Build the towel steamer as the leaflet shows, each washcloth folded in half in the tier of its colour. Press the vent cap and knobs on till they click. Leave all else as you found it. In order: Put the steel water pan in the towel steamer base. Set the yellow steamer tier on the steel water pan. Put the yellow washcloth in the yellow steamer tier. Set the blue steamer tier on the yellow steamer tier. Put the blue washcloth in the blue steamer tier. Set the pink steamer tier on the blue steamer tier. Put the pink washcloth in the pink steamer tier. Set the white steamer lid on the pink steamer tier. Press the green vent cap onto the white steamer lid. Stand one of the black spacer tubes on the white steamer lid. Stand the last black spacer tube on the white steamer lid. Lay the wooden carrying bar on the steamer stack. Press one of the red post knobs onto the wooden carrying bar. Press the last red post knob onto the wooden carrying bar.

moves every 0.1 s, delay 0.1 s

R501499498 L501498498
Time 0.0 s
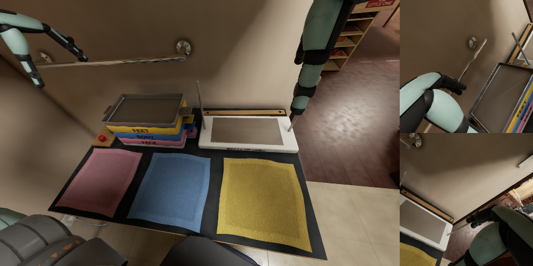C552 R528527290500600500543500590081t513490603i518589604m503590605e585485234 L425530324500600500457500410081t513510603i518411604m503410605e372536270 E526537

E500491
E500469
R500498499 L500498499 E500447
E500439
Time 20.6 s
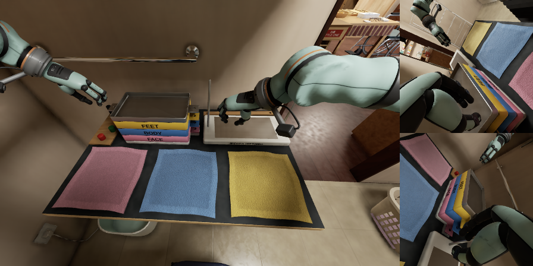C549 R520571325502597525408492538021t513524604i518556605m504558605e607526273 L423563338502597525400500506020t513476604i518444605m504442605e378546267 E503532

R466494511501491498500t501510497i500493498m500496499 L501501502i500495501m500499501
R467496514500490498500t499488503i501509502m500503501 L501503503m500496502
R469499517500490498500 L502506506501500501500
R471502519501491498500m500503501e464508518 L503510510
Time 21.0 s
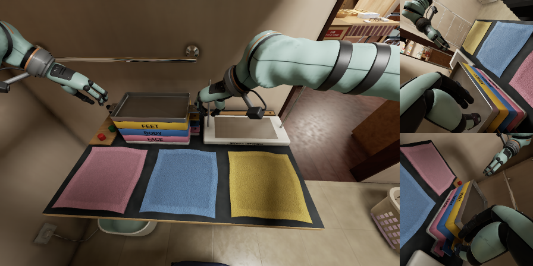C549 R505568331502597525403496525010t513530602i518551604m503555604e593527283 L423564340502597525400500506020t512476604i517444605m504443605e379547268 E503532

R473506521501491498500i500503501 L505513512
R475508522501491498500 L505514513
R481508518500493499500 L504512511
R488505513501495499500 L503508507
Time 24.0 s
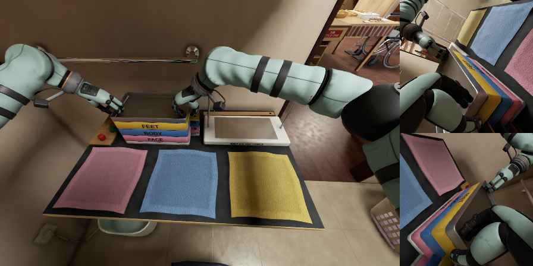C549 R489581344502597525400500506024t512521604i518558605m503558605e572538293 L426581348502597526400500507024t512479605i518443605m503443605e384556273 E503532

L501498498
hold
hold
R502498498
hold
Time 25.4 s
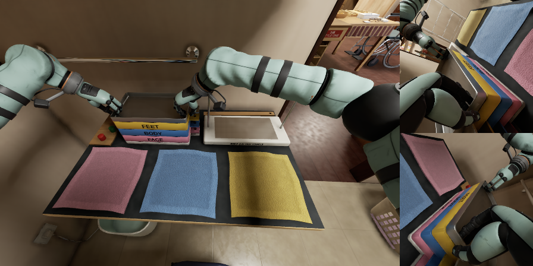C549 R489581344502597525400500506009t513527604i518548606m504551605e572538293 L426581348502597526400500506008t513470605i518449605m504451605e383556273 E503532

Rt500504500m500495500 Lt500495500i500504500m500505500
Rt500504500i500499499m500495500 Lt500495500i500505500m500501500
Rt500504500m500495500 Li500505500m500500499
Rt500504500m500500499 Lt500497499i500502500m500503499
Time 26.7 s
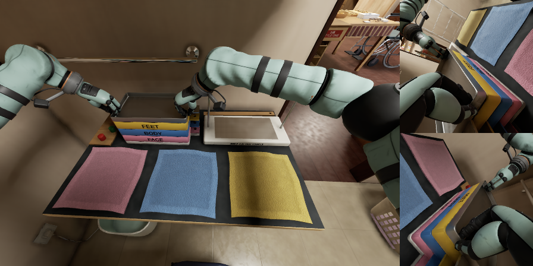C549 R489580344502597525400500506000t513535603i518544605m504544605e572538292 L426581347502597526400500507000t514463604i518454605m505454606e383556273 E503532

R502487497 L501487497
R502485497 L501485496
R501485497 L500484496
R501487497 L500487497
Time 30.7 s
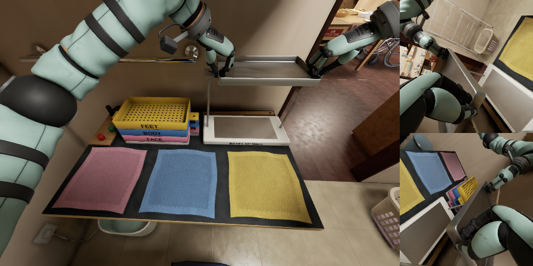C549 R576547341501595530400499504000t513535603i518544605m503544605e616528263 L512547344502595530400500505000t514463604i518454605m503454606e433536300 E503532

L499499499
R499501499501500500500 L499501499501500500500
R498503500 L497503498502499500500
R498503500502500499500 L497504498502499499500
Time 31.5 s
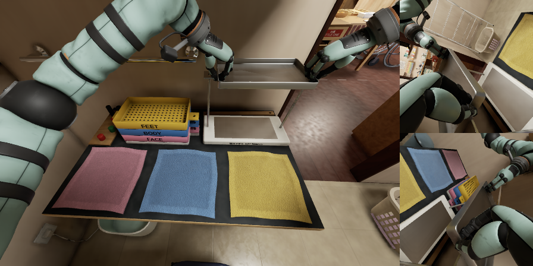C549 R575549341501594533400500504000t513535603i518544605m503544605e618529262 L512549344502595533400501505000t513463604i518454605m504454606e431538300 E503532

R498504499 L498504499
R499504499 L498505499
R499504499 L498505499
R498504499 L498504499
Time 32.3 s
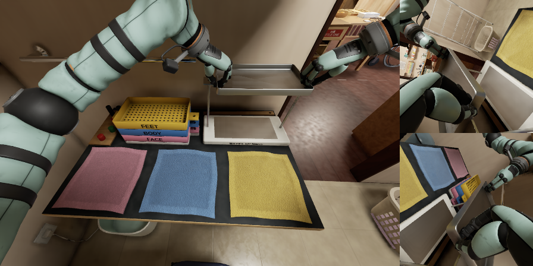C549 R575554341501594534400500504000t513535603i518544605m503544605e619531261 L512554344502594534400501505000t514463604i517454605m505454606e430542300 E503532

R499505499 L498505499
R498505499 L498504500
R498503499 L498503499
hold
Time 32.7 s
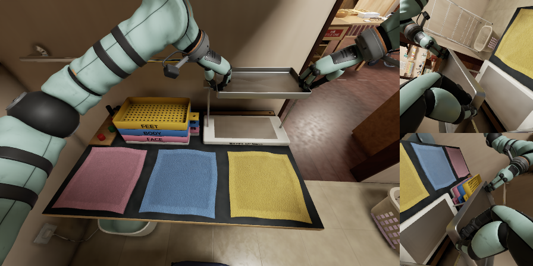C549 R575557341501594534400500504000t513535603i518544605m503544605e619532261 L512557344502594534400501505000t514463604i517455605m505454606e429544300 E503532

hold
hold
R499504499 L498504499
R499510499 L498510499
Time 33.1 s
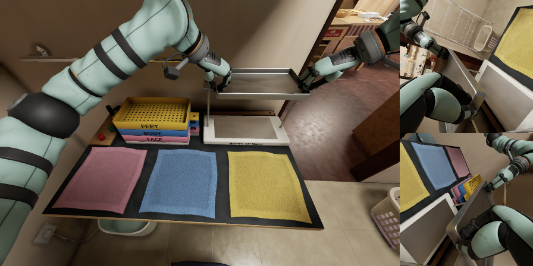C549 R575558341501594534400500504000t513535603i518544605m503544605e619532261 L512558344502594534400501505000t514463604i517455605m505454606e429544300 E503532

R499516499e500505502 L498517499
R499520499e501506500 L498521499
R499523499 L498523499
R499524499 L498524499
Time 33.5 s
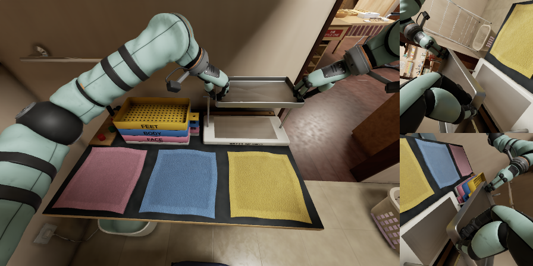C549 R575566341501594534400500504000t513535603i518544605m503544605e620534260 L512566344502594534400501505000t514463604i517454605m505454606e428549300 E503532

R499524499 L498524499
R499523499 L498524499
R499523499 L498524499
R499524499 L498524499
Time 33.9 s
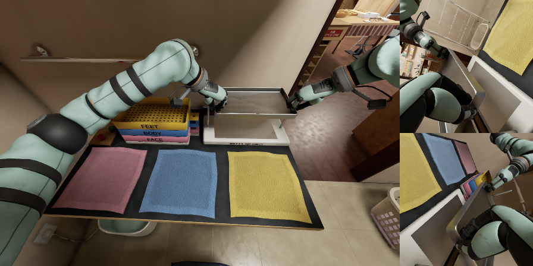C549 R575577341501594534400500504000t513535603i518544605m503544605e621539259 L512577344502594534400501505000t514463604i517454605m505454606e427556299 E503532

R499524499 L498524499
R499524499 L498524499
R499523499 L498523499
R499523499e498509503 L498524499
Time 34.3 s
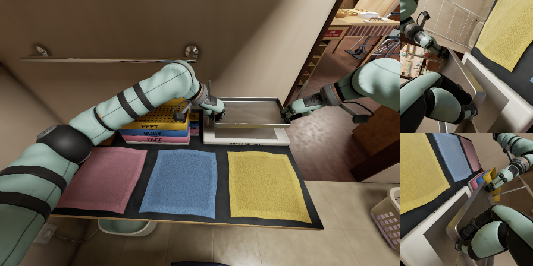C549 R575588341501594533400500504000t513535603i518544605m503544605e622544259 L512588344502594534400501505000t513463604i517454605m505454606e426562298 E503532

R499524499 L498524499
R499523499t505532480m501485491 L498523499
R500519499 L498519499
R500513499 L498513499
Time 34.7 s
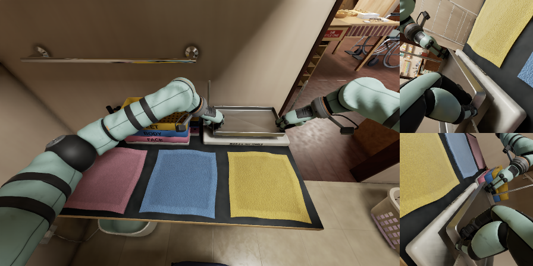C549 R575599341501594533400500504000t513535603i518544605m503544605e622548260 L512599344502594534400501505000t514463604i517454605m505454606e426569296 E503532

R499506499 L498506499
hold
hold
hold
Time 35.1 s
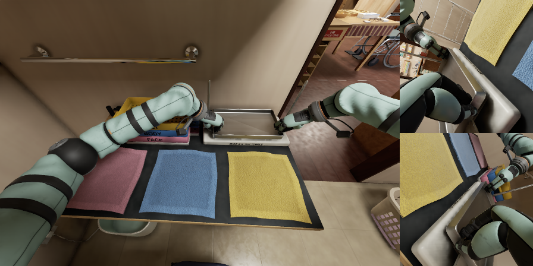C549 R575601341501594534400500504000t513535603i518544605m503544605e621550260 L512601344502594534400501505000t514463604i517454605m505454606e426571295 E503532

R499500499 L498501499
R500502499 L498502499
R500503499 L498503499
R499503499 L498503499
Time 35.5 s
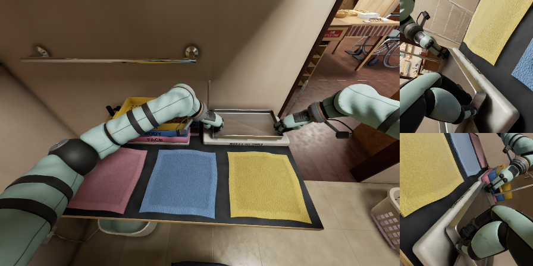C549 R575602341501594534400500504000t513535603i518544605m503544605e621550260 L512602344503594534400501505000t514463604i517454605m505454606e426571295 E503532

R499502499 L498503499
R499502499 L498502499
R499502499 L498502499
R500502499 L498503499
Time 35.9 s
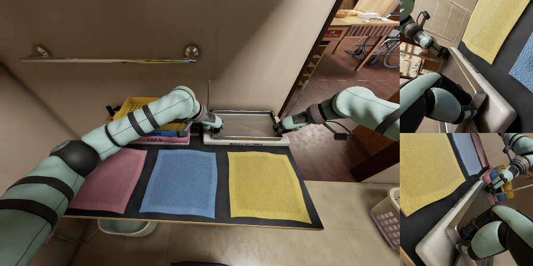C549 R575604341501594533400500504000t513535603i518544605m503544605e621551260 L512604345502594534400501505000t513463604i517454605m505454606e426572295 E503532

R500502500 L498503499m500517490
R499502500 L498502499
R499502499 L498502499
hold
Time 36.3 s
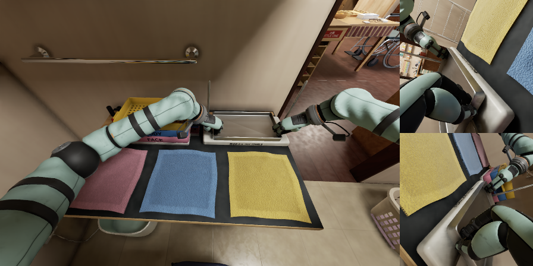C549 R575605342501594534400500504000t513535603i518544605m503544605e621552261 L512605345503594534400501505000t513463604i517454605m503454606e427573295 E503532

R499499500 L499499500500500500500
hold
hold
L498499499
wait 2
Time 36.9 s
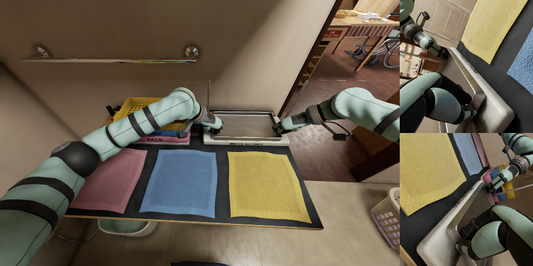C549 R575605342501594534400500504000t513535603i518544605m503544605e621552260 L512605345503594534400501505000t513463604i517454605m503454606e426573295 E503532

R499498499 L499498499
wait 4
R499498499
hold
hold
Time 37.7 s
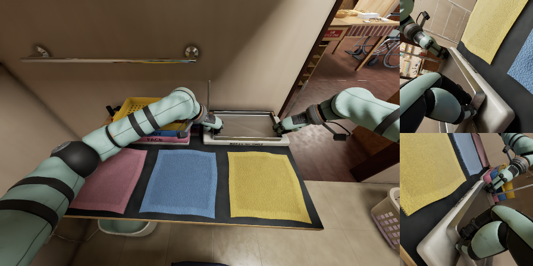C549 R575604341501594533400500504000t513535603i518544605m503544605e621552260 L512605344503594534400501505000t513463604i517454605m503454606e426573295 E503532

hold
Rt503521490i498485493m501491495 Lt503479490i499515493m501510495
Rt500504499i500497499m500498499 Lt500496499i500503499m500502499
Rt500499500i500501500m500501500 Lt500501500i499499500m500499500
Rt500499500i500501500m499501500 Lt499501500i497498500m500498500
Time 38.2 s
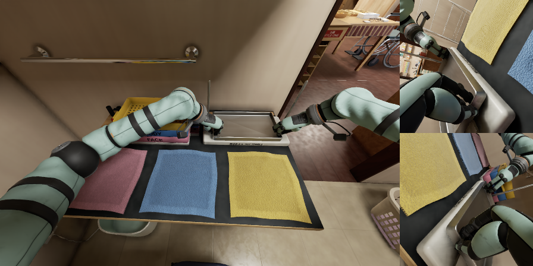C549 R575604342501594534400500504000t513534604i519545605m504545606e621552260 L512605344503594534400501505000t514465605i520454605m502454606e426573295 E503532

Rt500498499i500502499m500502499 L499499499t499501499i499498499m500498499
Rt500498499i500502499m500502499 Lt500502499i499498499m500498499
Rt500492500i500508499m500508499 Lt500509500i500493500m500493500
Rt500489501i499512500m500511500 Lt500513500i500488500m501491500
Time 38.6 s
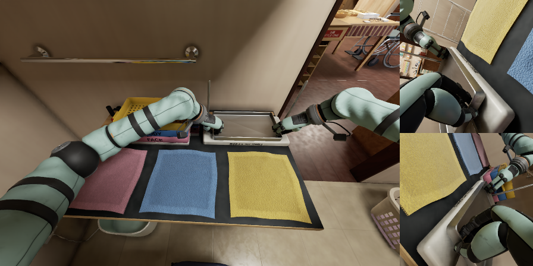C549 R575605342501594534400500504003t513531603i519547605m504548605e621552260 L512605345502594534400501505003t513467604i517451605m502451605e426573295 E503532

Rt500491501i499509500 Li500491501
Ri499505501 Lt500507500i500496500
hold
hold
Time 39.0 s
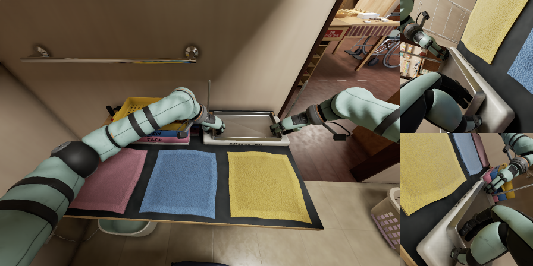C549 R575605342501594534400500504023t513522604i518557605m504558605e621552260 L512605344503594534400501505024t513479604i517442605m503442606e426573295 E503532

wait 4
R498498499
R497498499 L498498499
hold
hold
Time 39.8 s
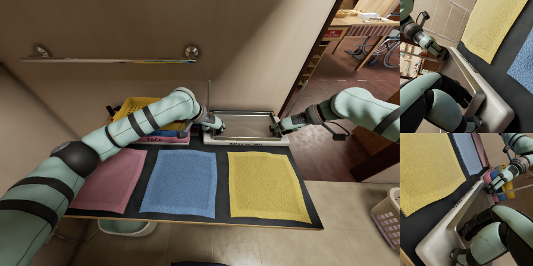C549 R575605342501594534400500504024t513522604i518557606m504558605e621552260 L512605345503594534400501505024t513479604i517442605m503442606e426573295 E503532

hold
R500491498500501500500 L498491498500500501500
R499482498 L497482497
R496471496499501500500 L496471496499501501500
R493464493498502500500 L495463494
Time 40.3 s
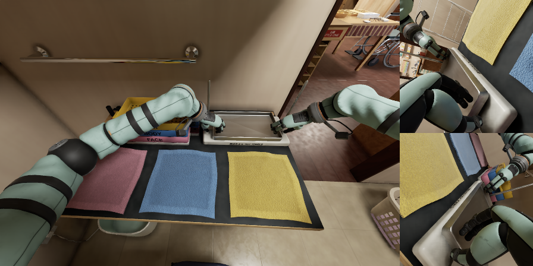C549 R575601341501594534400500505024t513522604i518557606m504558605e621550260 L511601344502594534400500505024t513479604i517442605m503442606e426571295 E503532

R490463490 L491460493498500500500
R485465488498500500500 L488462492498500500500
R480468488 L483464492498500500500
R475472490498500500500 L477469493498500500500
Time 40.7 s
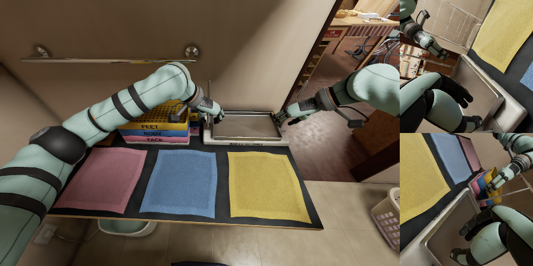C549 R571586338502595531400500506024t513522604i518557606m504558605e622543258 L508585342501595532400500506024t513479604i517442605m503442606e422561297 E503532

R468480493e491490512 L469478496498500500500
R462487497499500500500 L464487498
R460493499 L461494500499500500500
R460497500499500500500 L460498501
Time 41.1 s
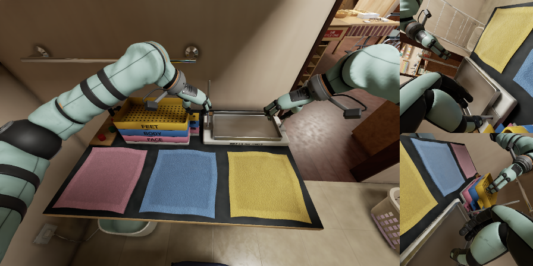C549 R558578335502596529400501507024t513522604i518557606m504558605e619538262 L495576340501596529400500506024t513479604i517442605m503442606e413556295 E503532

R460498500 L460499501499500501500
R460498500 L460499501
R460498500500499501500 L460499501499500500500
R460497500 L460500501
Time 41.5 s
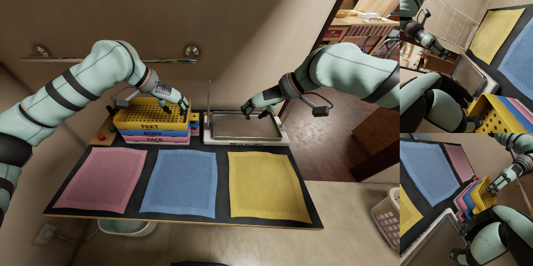C549 R540577336503596528400501507024t513522604i518557606m504558605e612538271 L478576341501596529400499506024t513479604i517442605m503442606e401555289 E503532

R461498500499500500500e474496521 L460499501499500500500
R461498500 L460499501
R461498501 L461499501
R461498500500500501500 L461499501499500501500
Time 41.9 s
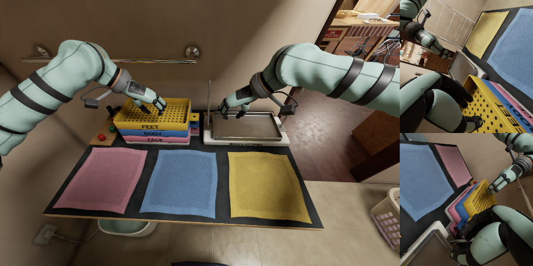C549 R523577337503596527400501506024t513522604i518557606m504558605e602537280 L461576342502596528400500506024t513479604i517442605m503442606e391555281 E503532

R461498500 L461499501
R461498501 L462499501
R463499505500500500500 L461500503
R465501509 L462501506
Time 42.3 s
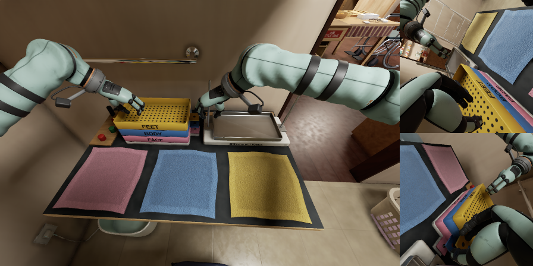C549 R506577337502596526400501506024t513522604i518557606m504558605e589537287 L443576343501596527400500506024t513479604i517442605m503442606e385554275 E503532

R466503514 L464503510499500500500
R470505517 L467505511
R482511512 L479510507
R494514504 L493513502
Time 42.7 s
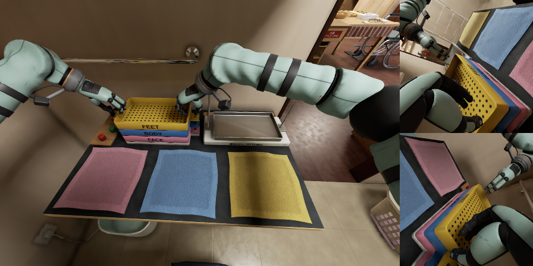C549 R491579344503597525400501506024t513522604i518557606m504558605e574539293 L427579347502597526400501506024t513479604i517442605m503442606e383554273 E503532

R501509500e498505501 L500508500
hold
hold
hold
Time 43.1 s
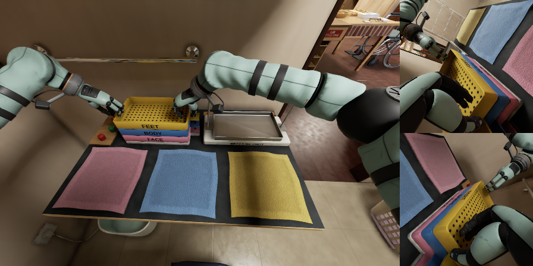C549 R489583345502597526400501506024t513522604i518557606m504558605e571540293 L425582348502597526400500506024t513479604i517442605m503442606e383556272 E503532

hold
hold
R503499498 L502498498
L503498498
R502498499
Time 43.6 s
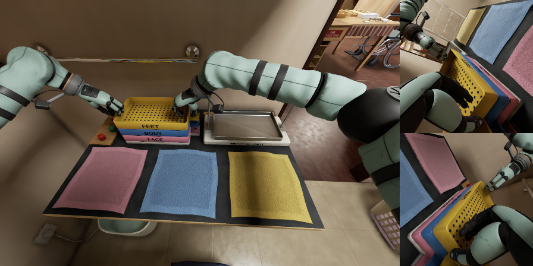C549 R489583345502597526400501506024t513522604i518557606m504558605e572540293 L425582348502597526400500506024t513479604i517442605m503442606e383556272 E503532

hold
hold
L501499499
R501500498 L501500499
R502503498 L501502499
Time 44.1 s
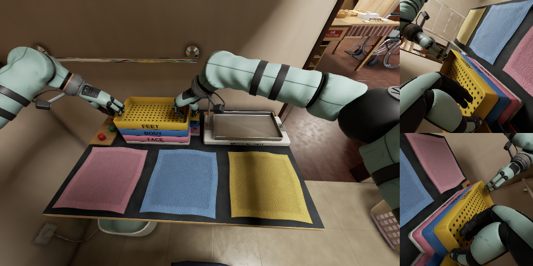C549 R489583345502597526400501506024t513522604i518557606m504558605e572540293 L425583348501597526400500506024t513479604i517442605m503442606e383556272 E503532

R502504498500500501500 L501504499
R501503498 L502504499
R500502498 L502503499
R500503498 L501503499
